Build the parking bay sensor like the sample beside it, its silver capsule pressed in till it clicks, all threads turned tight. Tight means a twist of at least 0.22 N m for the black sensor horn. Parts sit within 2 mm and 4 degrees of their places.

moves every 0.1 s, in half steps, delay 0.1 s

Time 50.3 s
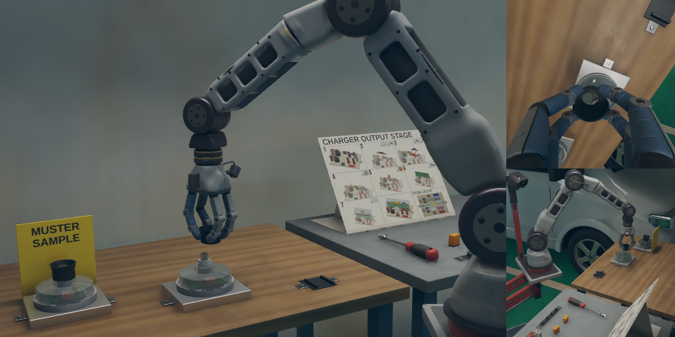C509 R478576541499600501577501436019t519483646i518518646m482517646r482483646e552464505

R491512474498492501500
R496512488
R499510496
hold
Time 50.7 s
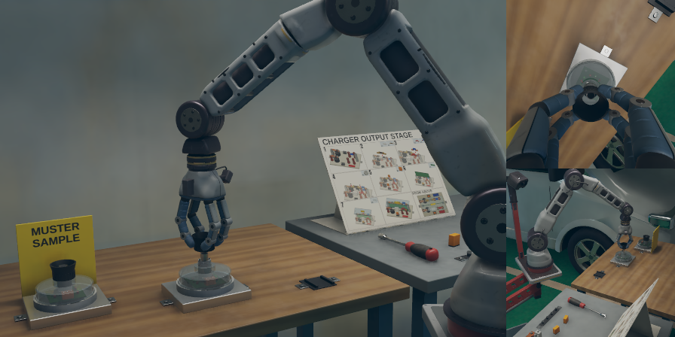C509 R476577535499600500581501442019t519483646i518518646m482517646r482483646e551465503

hold
hold
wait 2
R498500501500500497500
R498502501t499514494i501477490m501478491r501522491
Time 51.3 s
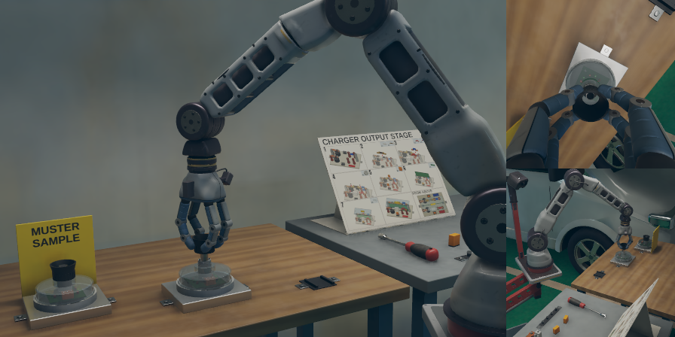C509 R476578535499600500581501442019t519483646i518518646m482517646r482483646e551465503

R498506501i501477490m501478491r501522491
R500508500i501477490m501478491r501522491
R500514500i501476489m501478490r501523490
R500516500i501476489m501478490r501522490
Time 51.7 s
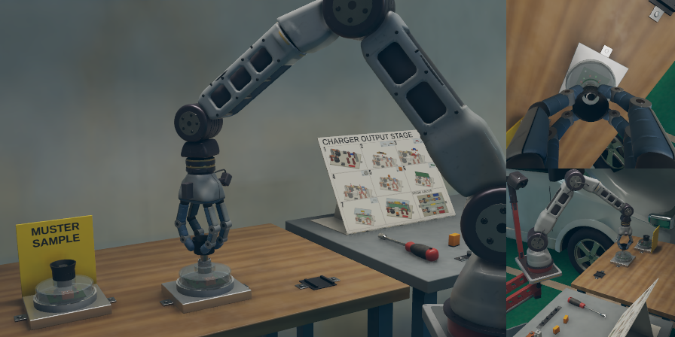C509 R476579535500600500581500442019t519483646i518518646m482517646r482483646e550465503

R500518500i501477489m501478490r501522490
R500516500i501477490m501478491r501522491
R500514500i501477490m501478491r501523491
R500508500500504500500i501477490m501478490r501523490
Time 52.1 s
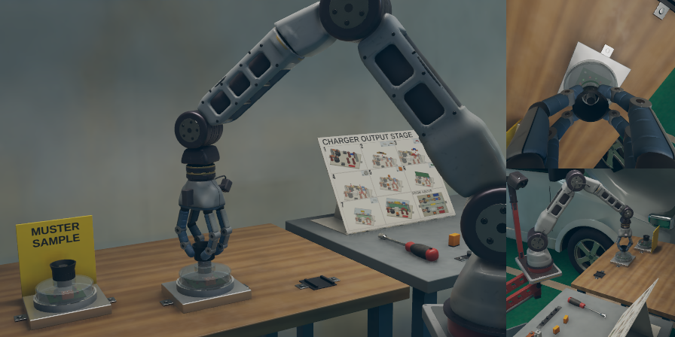C509 R476582535500600500581500442019t519482646i518518646m482517646r482483646e548467504

R500504500500526500500i501477490m501478490r501523490
R498502501500552500500i501477490m502478490r502522490
R500502503500582500500i502477490m502478490r502522490
R500502503500604500500i502477490m502478490r502522490
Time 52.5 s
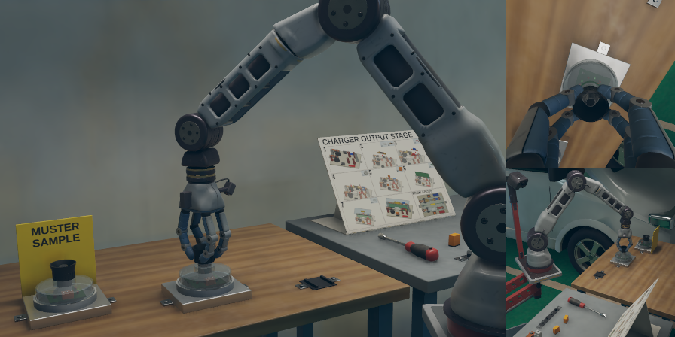C509 R476583535500600500570500428019t519483646i518518646m482517646r482483646e548467504

R500502503500614500500i502477490m502478490r502522491
R500502503502616499500i502477490m502478490r502522491
R500502503502618499500i502477490m502478490r502522491
R500502503500618500500i502477490m502478490r502522491
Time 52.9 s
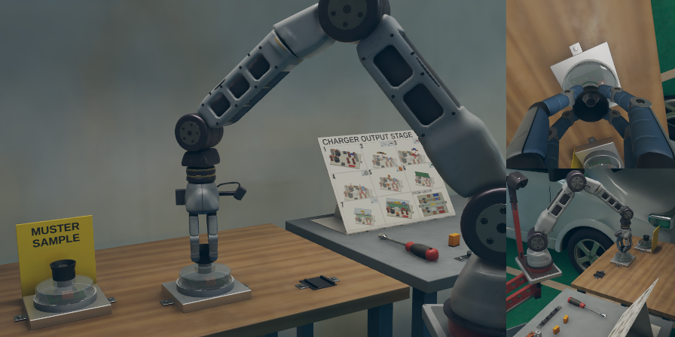C509 R476583535500600499511499401019t519483646i518518646m482517646r482483646e548467504

R502502503501618502500i502477490m502478490r502522490
R502502503501618502500i502477490m502478490r502522490
R502502503500618500500i502477490m502478490r502522490
R502502503500618500500i502477490m502478490r502522490
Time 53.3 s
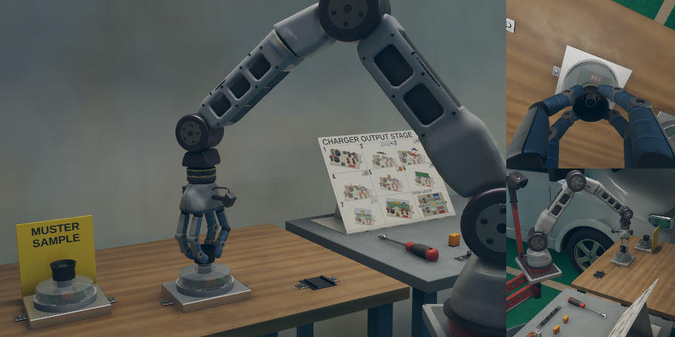C509 R476583535500600500434500425019t519483646i518518646m482517646r482483646e548467504

R502502503500618500500i502477490m502478490r502522490
R502502503500618500500i502477489m502478490r502522490
R502502503500618500500i502477489m502478490r502522490
R502502503500616500500i502477490m502478490r502522491
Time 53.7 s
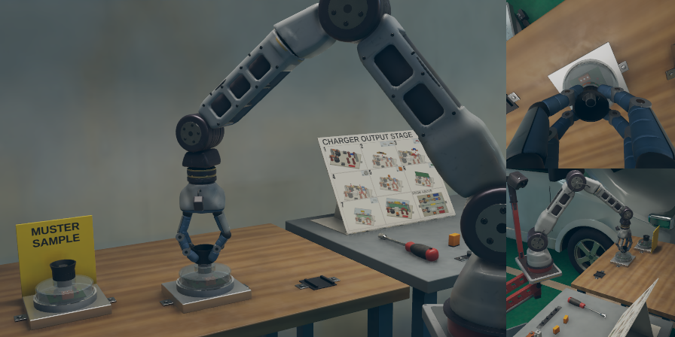C509 R476584535500600500400500509019t519483646i518518646m482517646r482484646e548467504

R503502500500616500500i502477490m502478490r502522490
R503502500500618500500i502477490m502478490r502522490
R503502500502618499500i502477490m502478490r502522490
R503502500502618499500i502477490m502478490r502522490
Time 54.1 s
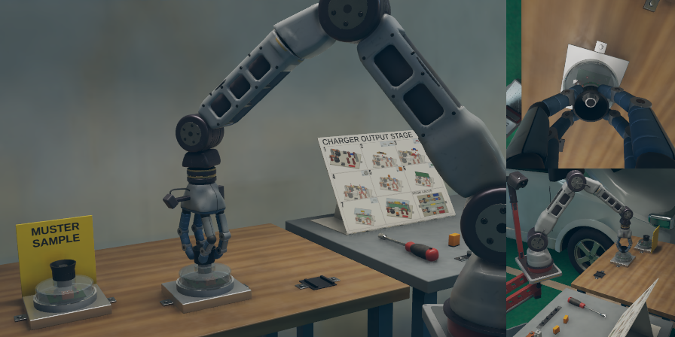C509 R476584535500600500440500580019t519483646i518518646m482517646r482483646e548467504

R503502500500618500500i502477490m502478490r502522491
R503502500501618502500t498514494i502477490m502478490r502522491
R503502500500618500500i502477490m502478490r502522490
R501502502500616500500i502477490m502478490r502522490
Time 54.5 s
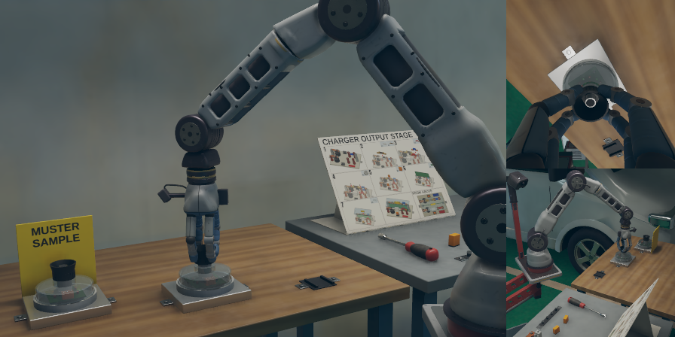C509 R476584535500600500519500598019t519483646i518518646m482517645r482483646e548467504

R501502502500616500500i502477490m502478490r502522490
R500502500502618499500i502477490m502478490r502522490
R500502500502618499500i502477490m502478490r502522490
R500502500500614500500i502477490m502478490r502522490
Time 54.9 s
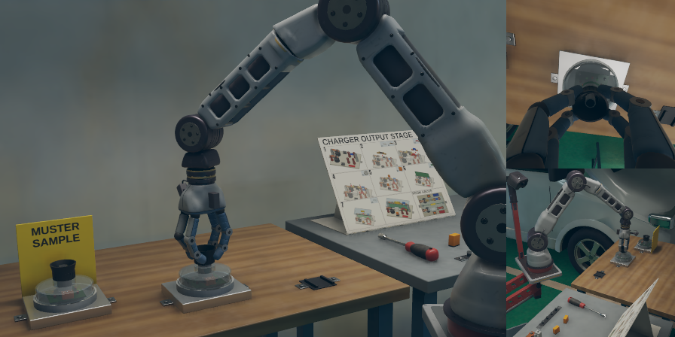C509 R476584535501600500585500553019t519482646i518517646m482517645r482483646e548467504

R500502500501596502500i502477490m502478490r502522490
R500502500500574500500i502477490m502478490r502522490
R500502500502542499500i502477490m502478491r503522491
Ri502477490m503478491r503522491
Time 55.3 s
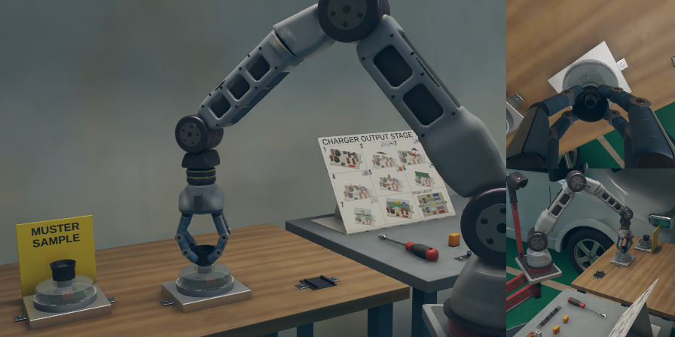C509 R476584535500600500600500492019t519482646i518517646m482517645r482483646e548467504

Ri503477490m503478490r503522490
Ri503477490m503478490r503522490
Rt499511496i502483493m502483493r502517493
R500502500500498500500t500504499i501494498m501494498r501506498
Rt500499500i500501500m500500501r500500501
R500502500500496500500m500501500r500499500
R500502500500492500500t500499500
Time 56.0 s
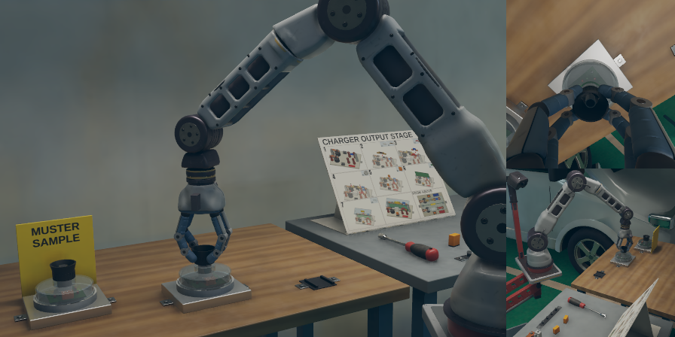C509 R476584534500600500598500480022t519481646i518519646m482518646r482482646e548467504

R501502502500472500500i500501500m500501500r500499500
R501500502500446500500t500497500i500502500m500503500r500498500
R501500502500416500500t499493500i500507500m500508500r500493500
R501500502500396500500t499491500i500508500m500509500r500492500
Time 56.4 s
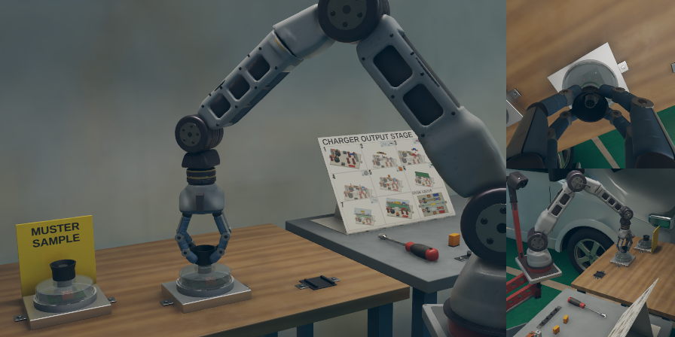C509 R476584535500600500600500507026t519479646i518521646m482520646r482479646e548467504

R500498500500386500500t499493500i500505500m500508500r500492500
R498496501500384500500t500498500m500503500r500497500
R498498501500384500500
R500500500500384500500m500499500r500501500
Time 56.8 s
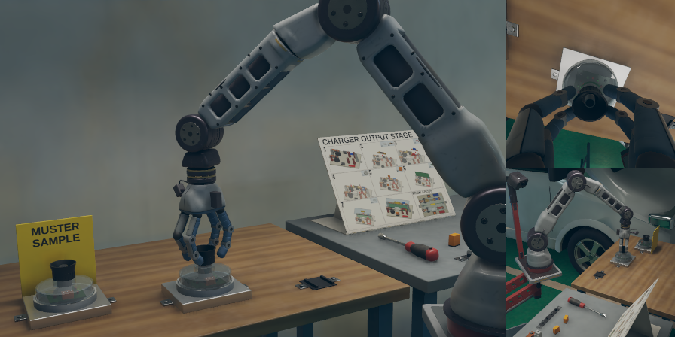C509 R476584535500600500564500577039t518472646i518527646m482528646r482472646e548467504

R500500500499384498500
R500500500499384498500
R500500500500384500500
R502500499500384500500
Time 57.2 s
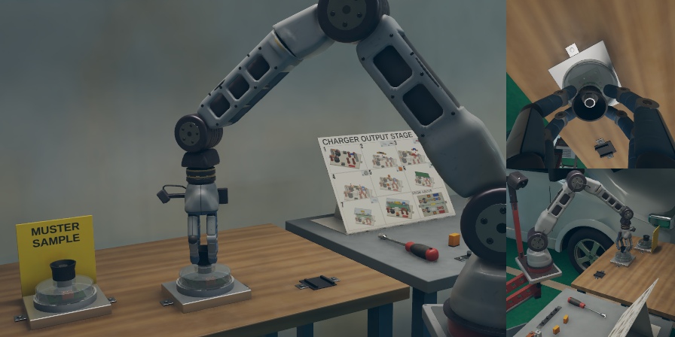C509 R476584535501600500486500599039t518472646i518527646m482528646r482472646e548467504

R500500500500384500500
R498500501499384498500
R500500500499384498500
R500500500500384500500
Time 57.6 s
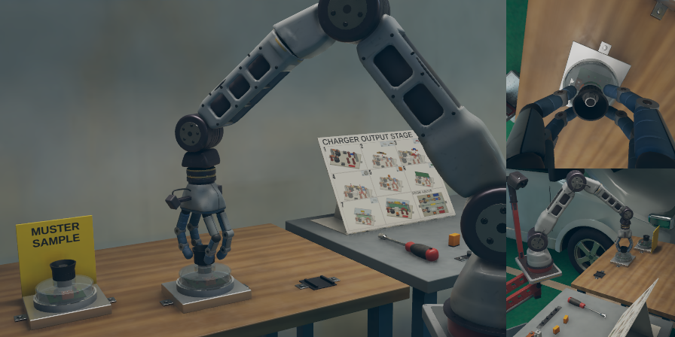C509 R476584535501600500418500557039t518472646i518527646m482527646r482472646e548467504

R500500500500384500500
R500500500500384500500
R500500500499384498500
R500500500499384498500
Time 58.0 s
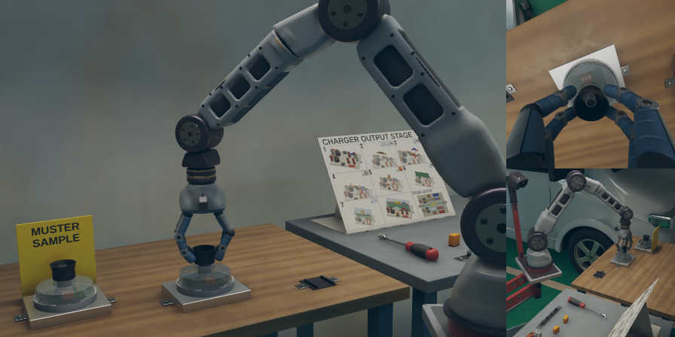C509 R477584535500600500403500477039t518472646i518527646m482527646r482472646e548467504

R500500500499384498500
R500500500500384500500
R500500500500384500500
R500500500500384500500
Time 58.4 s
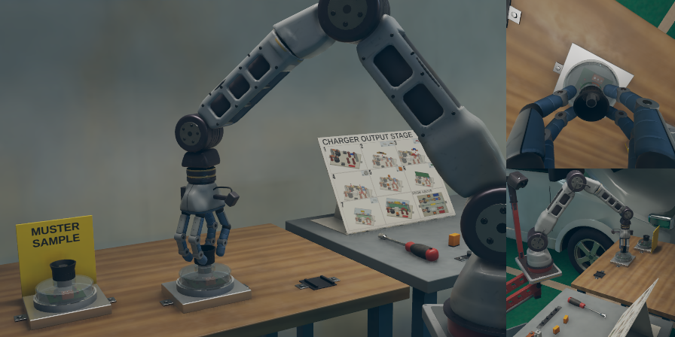C509 R476584535500600500451500413039t518472646i518527646m482527646r482472646e548467504

R500500500500384500500
R500500500500386500500
R500500500499386498500
R500500500499388498500
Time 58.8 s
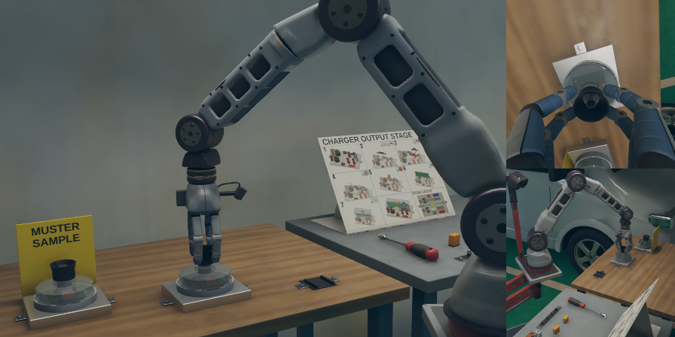C509 R477584535500600500531500405039t518472646i518527646m482527646r482472646e548467504

R500500500500404500500
R500500500500428500500
R500500500500460500500
R500500500500484500500
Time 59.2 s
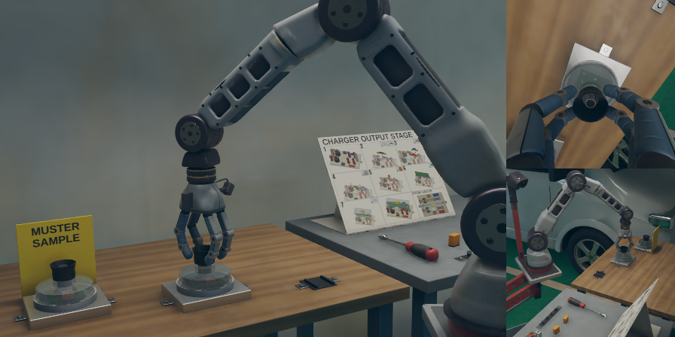C509 R476584535500600500580500440039t518472646i518527646m482527646r482472646e548467504

hold
hold
R500500500500502500500r500501500
R500500500500504500500t500504500i500496500m500496500r500505500
Rt500508500i500492500m500492500r500508500
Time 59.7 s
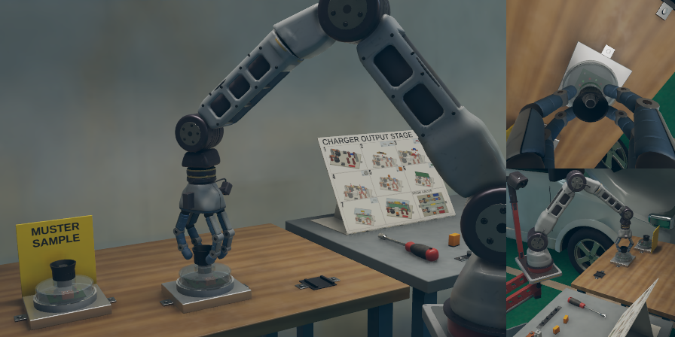C509 R477584535500600500582500443039t518472646i518527646m482527646r482473646e548467504

R500500500500506500500t500510500i500490500m500490500r500510500
R500500500500528500500t500503500i500495499m500495499r500505499
R500500500500554500500t500507498i500488496m500488496r500513496
R500500500500582500500t500509496i500486494m500484494r500516494
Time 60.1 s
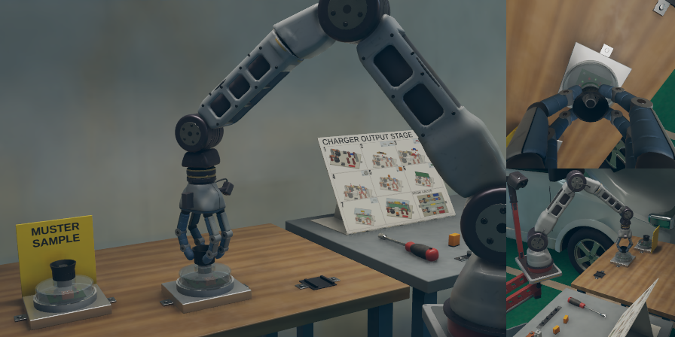C509 R476584535500600500577500436023t518480646i518519646m482521646r482479647e548467504

R500500500500602500500m500485495
R500500500500614500500t500507497
R501500502501616502500t500507497i500486495m500485495r500516494
R501498502501616502500t500509497i500484494m500483494r500518493
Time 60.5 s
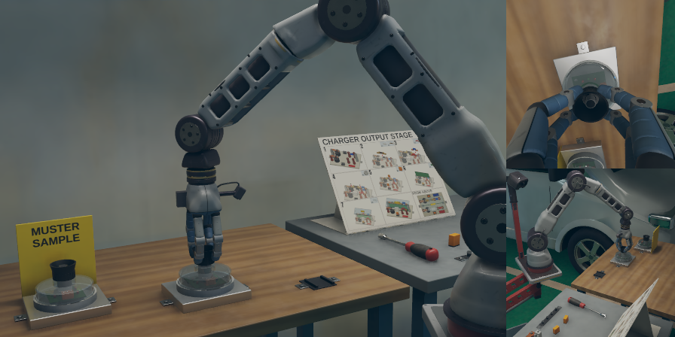C509 R477584535500600500519500402019t518482645i518518645m482519646r482481646e548467504

R498498501500616500500t500510496i500482493m500480492r500520492
R498500501500616500500t500511495i500481492m500479491r500521491
R500498503500616500500
R500498503500616500500
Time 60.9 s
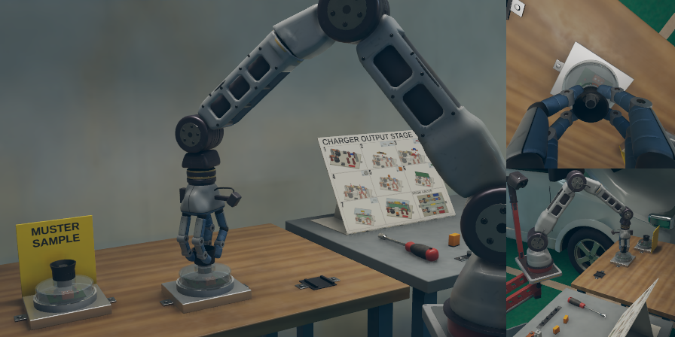C509 R476584535500600500441500420019t519483645i518517645m482519645r482482646e548467504

R500498503500616500500i500480492
R500498503502616499500t499510496
R501498502502616499500
R501498502501616502500
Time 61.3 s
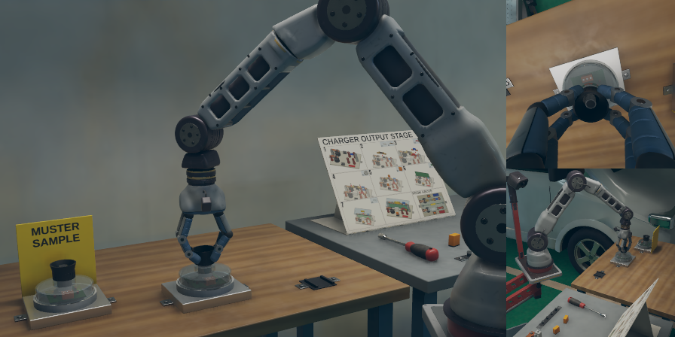C509 R476584535500600500401500489018t519483645i518517645m482518645r482482645e548467504

R501498502501616502500
R502498503500616500500
R502498503500616500500
R502498503500616500500
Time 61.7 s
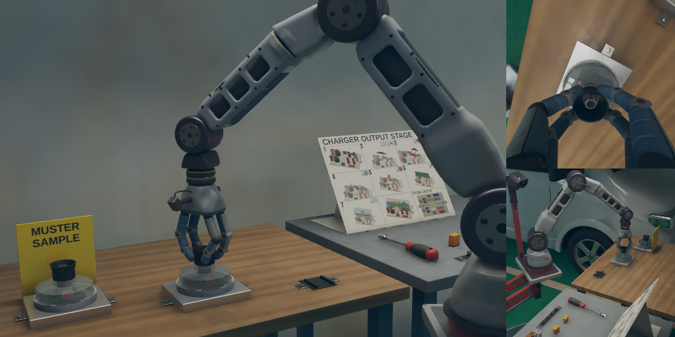C509 R476584535500600500425500566018t519483645i518517645m482518645r482482645e548467504

R501498502500616500500
R501498502502616499500
R501498502502616499500
R503498500500616500500
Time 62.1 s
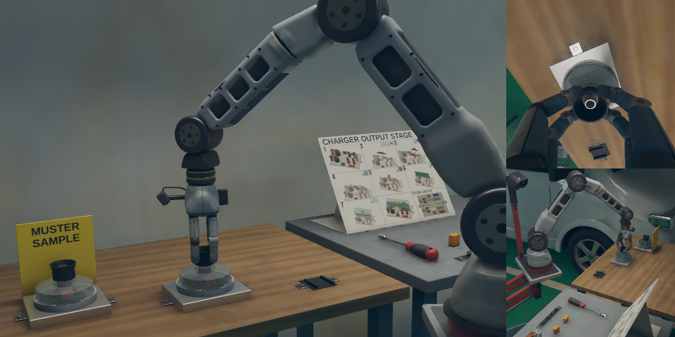C509 R476584535500600500498500600018t519482645i518517645m482518645r482481645e547467504

R503498500501618502500
R503498500501618502500
R501498502500616500500
R501498502500616500500
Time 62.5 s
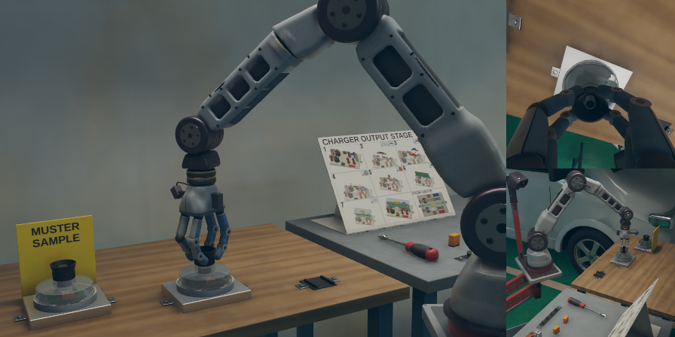C509 R476585535500600500573500568018t519482645i518516645m482518645r482481645e548467504

R501498502502612499500
R500498500502594499500
R500498500500572500500
R500498500500542500500t500508497i500486494m500485494r500518493
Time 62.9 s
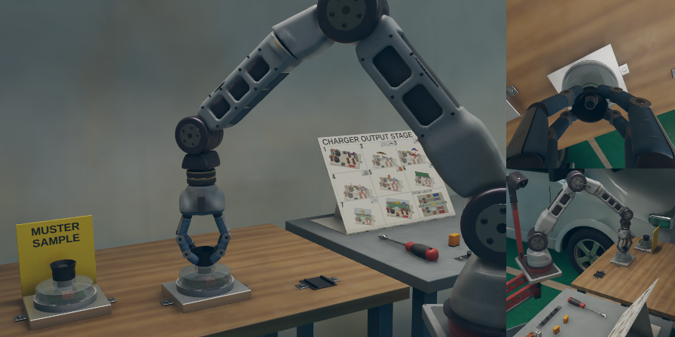C509 R476585535500600500600500498018t519482645i518516645m482518645r482481645e548467504

Rt500506498i501489496m501488496r501514495
Rt500507498i501488495m501487495r501516494
Rt499506498i501489496m501488496r501514495
Rt499505498i500491497m500491497r500511496
Rt500502499i500497499m500497499r500504499
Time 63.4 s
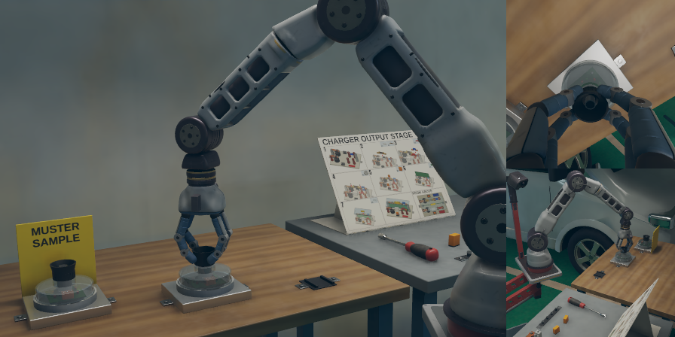C509 R476585535500600500598500480019t519482645i518517645m482518645r482481646e548467504

R501498502500498500500t501500500i500501500m500501500r500499500
R501498502500496500500t500499500
R500500500500492500500t500499500
R500500500500474500500t500499500i500501500m500501500r500500499
R500500500500448500500t500497500i500503500m500503500r500498500
